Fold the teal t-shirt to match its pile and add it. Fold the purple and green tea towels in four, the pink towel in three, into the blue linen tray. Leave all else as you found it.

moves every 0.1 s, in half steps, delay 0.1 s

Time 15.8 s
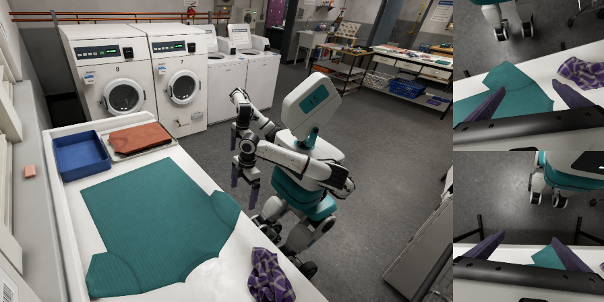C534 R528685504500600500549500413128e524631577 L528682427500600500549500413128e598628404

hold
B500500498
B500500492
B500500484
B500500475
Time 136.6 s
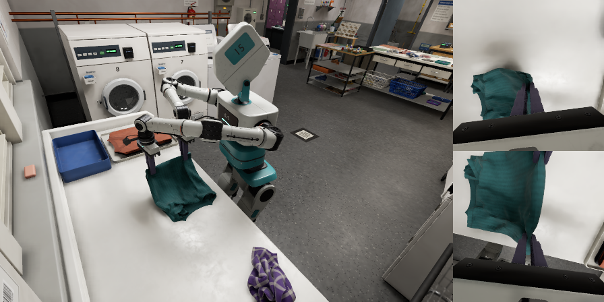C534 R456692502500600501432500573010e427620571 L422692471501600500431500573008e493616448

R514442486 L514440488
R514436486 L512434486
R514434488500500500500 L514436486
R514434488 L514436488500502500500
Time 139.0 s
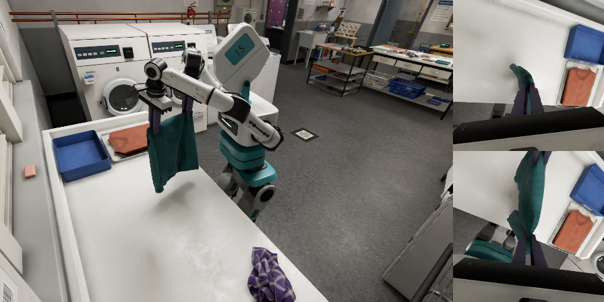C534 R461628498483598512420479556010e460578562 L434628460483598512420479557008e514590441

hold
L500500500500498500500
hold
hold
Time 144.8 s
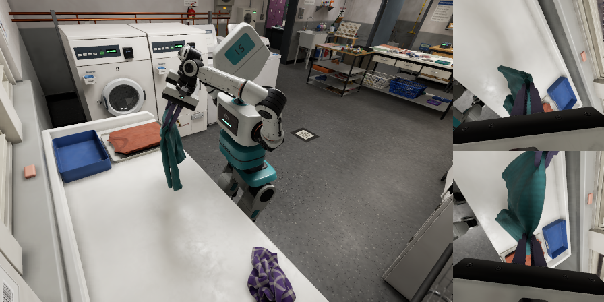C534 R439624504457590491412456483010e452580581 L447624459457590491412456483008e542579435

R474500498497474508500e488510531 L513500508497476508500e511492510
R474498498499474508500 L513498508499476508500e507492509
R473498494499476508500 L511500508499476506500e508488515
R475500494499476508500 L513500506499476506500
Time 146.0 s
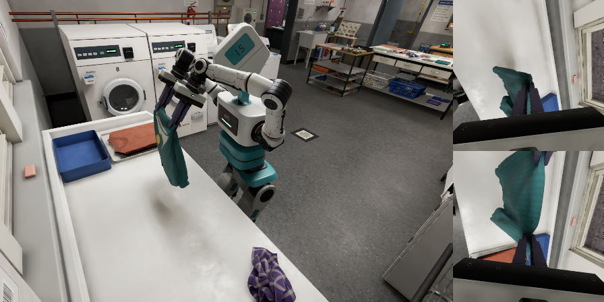C534 R429624502454585474426447459010e446586591 L452624462454585474426447458008e547574441

hold
hold
hold
hold
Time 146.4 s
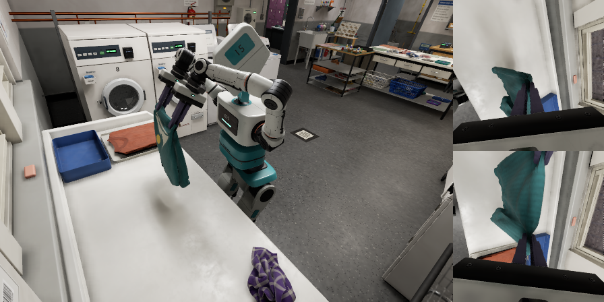C534 R429624502454585474426447459010e446586591 L452624462454585474426447459008e547574441

hold
hold
hold
hold
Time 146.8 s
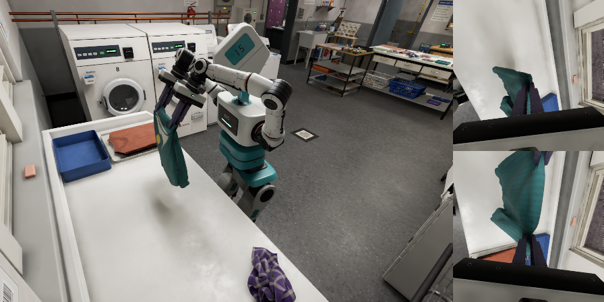C534 R429624502454585474426447459010e446586591 L452624462454585474426447459008e547574441

hold
hold
hold
hold
hold
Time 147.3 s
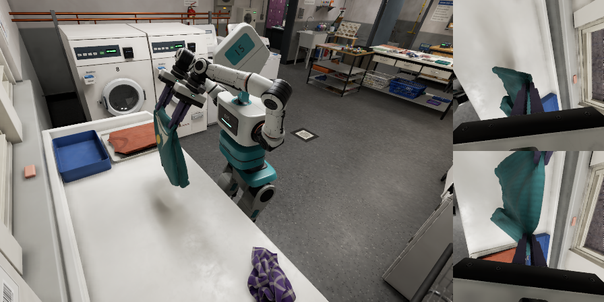C534 R429624502454585474426447459010e446586591 L452624462454585474426447458008e547574441

hold
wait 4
B500500502
B499500507
B497500513
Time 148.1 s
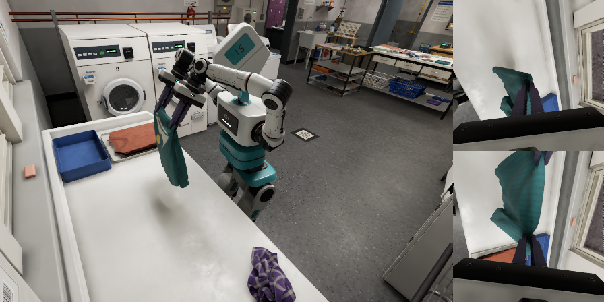C534 R429624502454585474426447458010e446586591 L452624462454585474426447458008e547574441

B496500520
B495500526
R500500498 B494500532
L500500498 B493500538
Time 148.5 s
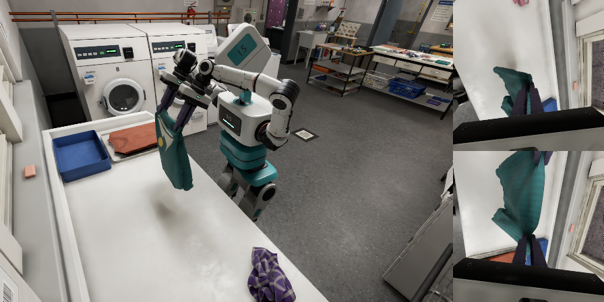C534 R434624495456585471429447454010e444586586 L459624457456585471429447453008e554574443

B492499544
R502498500 B490499549
L502500500 B489500554
R502498500500498500500 B489500559
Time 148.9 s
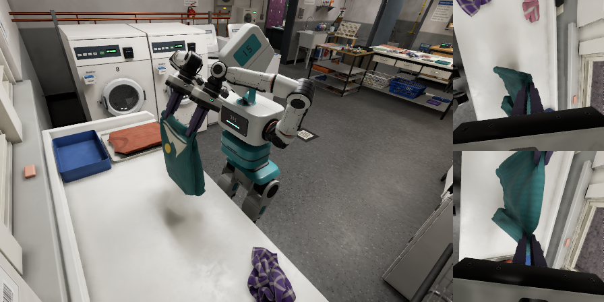C534 R442624485459585466435447446010e442586575 L472624449460585466435447445008e570574447

B488499564
B487499568
B486499571
L502498500500498500500 B486499574
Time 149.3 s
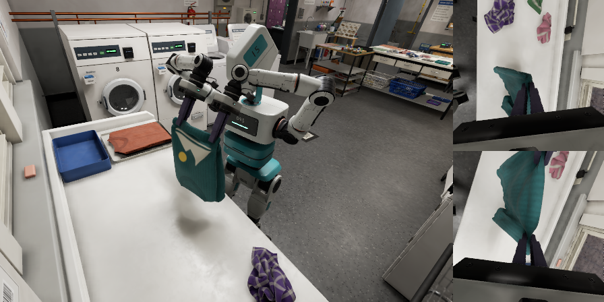C534 R461624468468585458449447432010e441586558 L498624440468585458448447433008e591574457

B486499577
R500500500 B485499580
B484499582
B484499583
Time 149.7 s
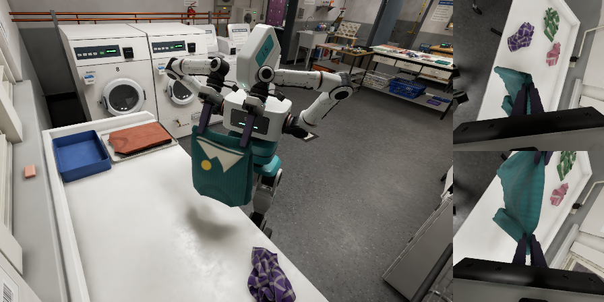C534 R486624455479585451466447422010e445586538 L528624436479585452466447422008e614574475

B484499584
R500500500 B484498585
B484498585
B484499584
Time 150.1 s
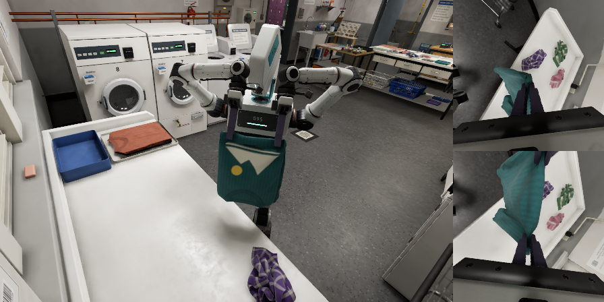C534 R515624448492585448487447416009e454586518 L560624440492585448487447416008e633574500

B484499583
B485499581
B485499579
B485499577
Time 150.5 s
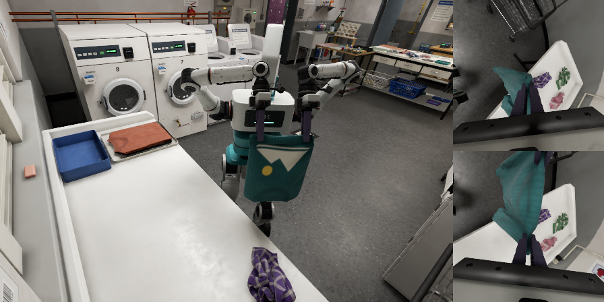C534 R544624448505585447509447416009e467586501 L590624452505585447509447416008e646574528

B486499575
B487499572
B487499568
B488499563
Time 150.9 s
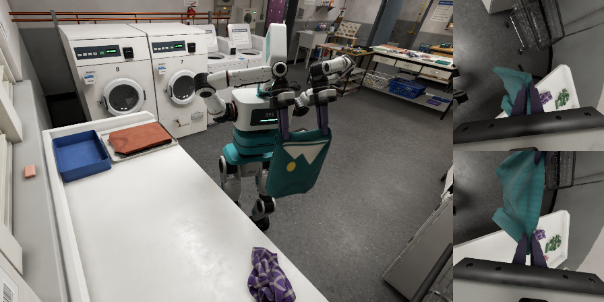C534 R569624455517585450527447420009e483586488 L613624469517585450527447420008e650574556

B489500558
B490500554
B490500549
R498500500 B491499544
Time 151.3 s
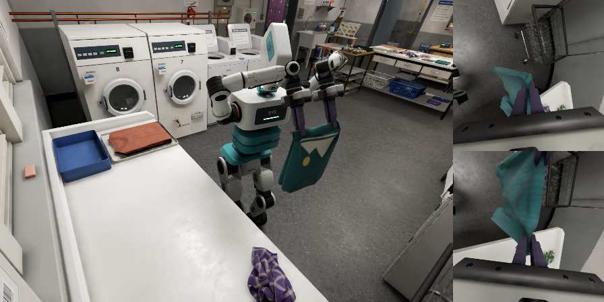C534 R587624463526585453541447426009e497586482 L628624485525585454541447426008e650574578

B493499538
L498500500 B494500532
L498500498 B495500526
B496500520
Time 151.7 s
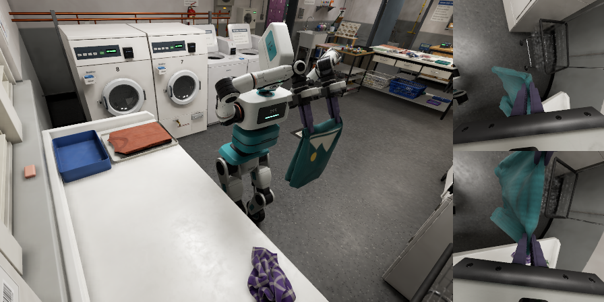C534 R597624470531585457549447431009e507586478 L635624497530585457549447431008e647574593

R498498500 B498500514
R496500497 L498500498 B499500507
R498500498 B498500502
B491500500
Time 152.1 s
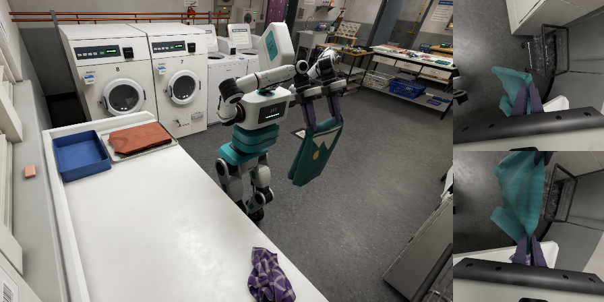C534 R601624473532585458551447432009e510586477 L637624500532585458551447432008e645574598

B482500500
B472500500
B463500500
B456500500
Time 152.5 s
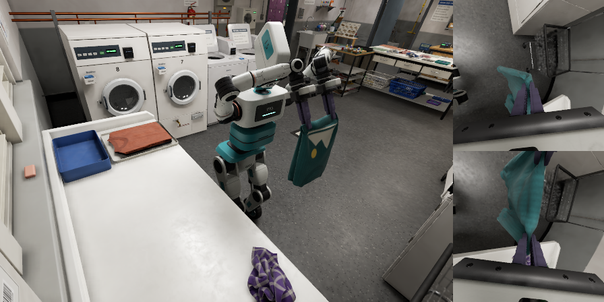C534 R595624480532585458551447432009e506586483 L632624507532585458551447432008e641574603

B449500500
B443500500
B438500500
B434500500
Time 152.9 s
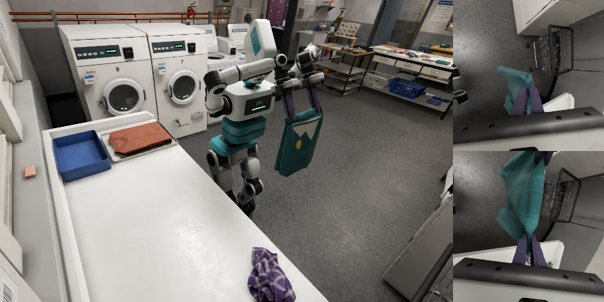C534 R581624498532585458551447432009e493586500 L618624526532585458551447432008e628574620

B432500500
B431500500
B432500500
B434500500
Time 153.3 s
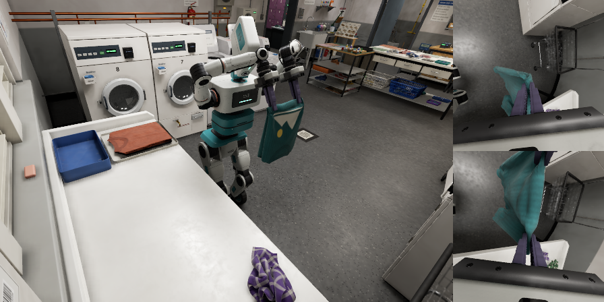C534 R563624523532585458551447432009e475586524 L600624550532585458551447432008e610574644

B437500500
B441500501
B446500501
B452500500
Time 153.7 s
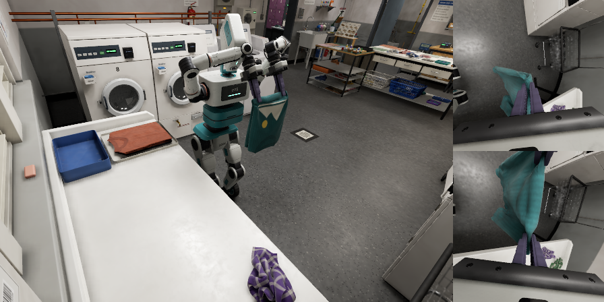C534 R549624542532585458551447433009e459586547 L586624570532585458551447432008e594574667

B460500500
B469500500
B478500500
B487500500
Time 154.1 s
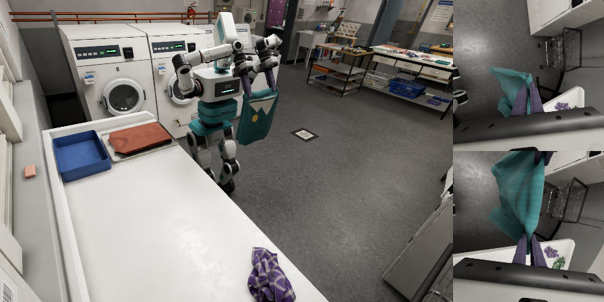C534 R537624558532585458551447433009e448586561 L574624585532585458551447433008e583574681

B495500499
B500500495
B501500489
B500500482
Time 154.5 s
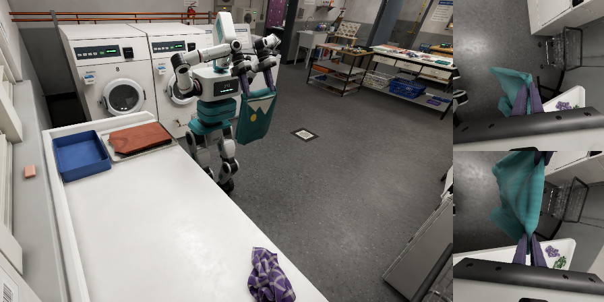C534 R535624559532585457550447432009e445586564 L573624586532585458551447432008e581574683

B499500476
L498498500500502500500 B499500469
R498500500500502500500 B500500462
B500500456
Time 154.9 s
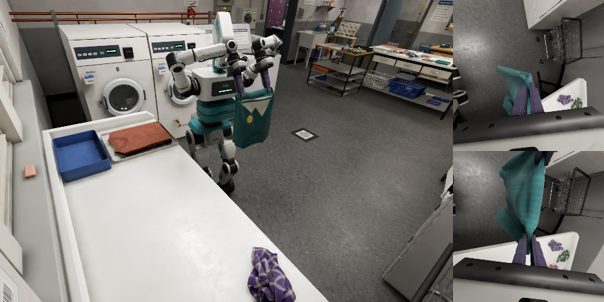C534 R527624555528585455545447428009e438586567 L566624579528585455544447428008e582574677

B500500451
B500500446
R498498500 B500500440
B500500435
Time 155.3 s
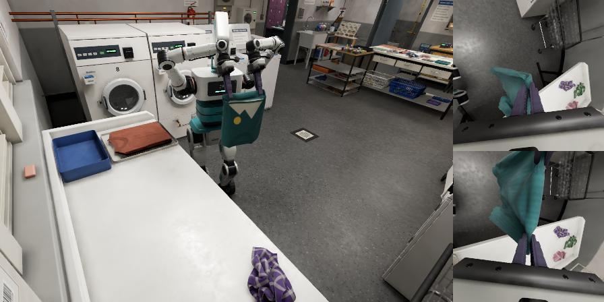C534 R509624550521585451533447422009e425586575 L551624568520585451533447421008e583574662

L498500500 B500500431
B500500428
B500500424
B500500421
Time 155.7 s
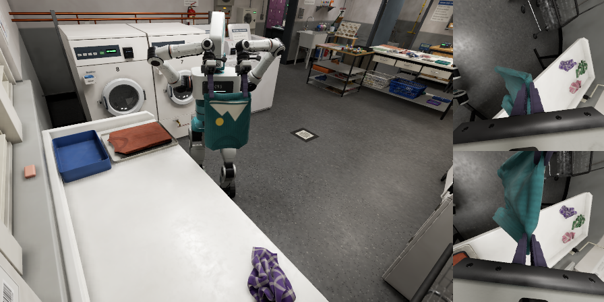C534 R487624548511585448518447417009e407586590 L532624557511585449518447417008e580574642

B500500419
B500500418
B500500417
B500500416
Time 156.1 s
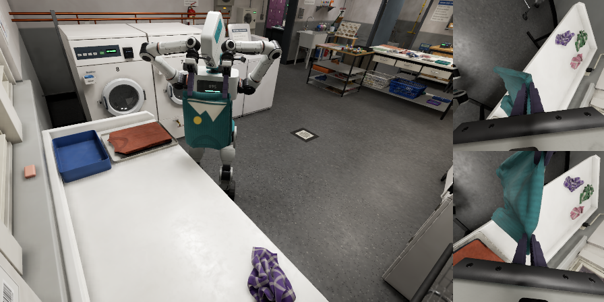C534 R455624552497585447494447415009e391586611 L501624548497585448494447415008e571574620

B500500416
B500500417
B500500418
L500500500 B500500419
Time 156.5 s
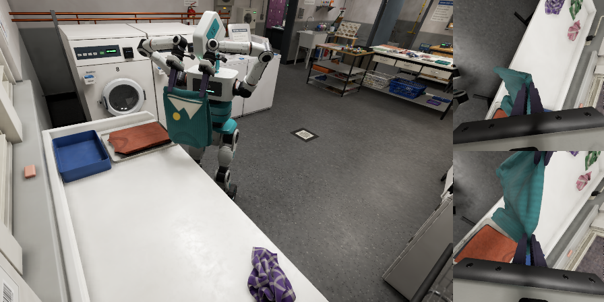C534 R427624563483585450473447420009e380586637 L471624548483585450473447419008e557574599

B500500422
B500500425
B500500428
B500500431
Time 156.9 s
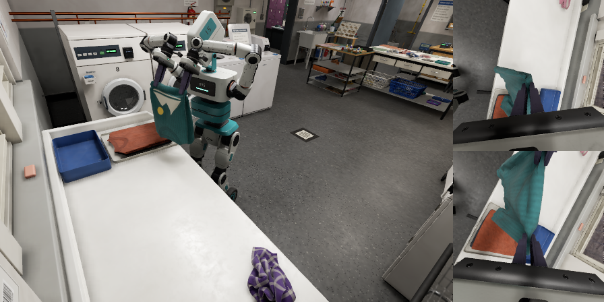C534 R405624580472585455455447428009e377586662 L444624555472585455455447428008e539574584

B500500436
B500500441
B500500446
B500500451
